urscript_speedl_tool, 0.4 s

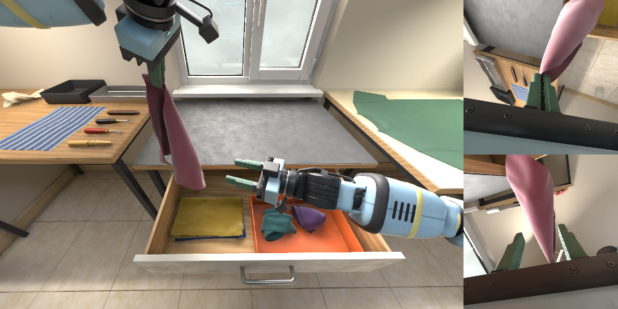R 9 319 277, -93 10 37, -37 -1 -93, 55. L -158 108 351, -34 85 40, -24 34 -91, 3. Base. Head 0 43. Camera 613, 0 68 73, 100 0 0

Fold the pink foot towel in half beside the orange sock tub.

speedl(in_tool([0.000, 0.000, 0.001, -0.02, 0.00, 0.00]), a=5) # right
rq_move(128) # right
speedl(in_tool([-0.001, -0.002, -0.002, 0.03, -0.02, 0.07]), a=5) # left
rq_move(255) # left
set_base([0.000, 0.000, 0.000])
set_head([0.00, 0.00])
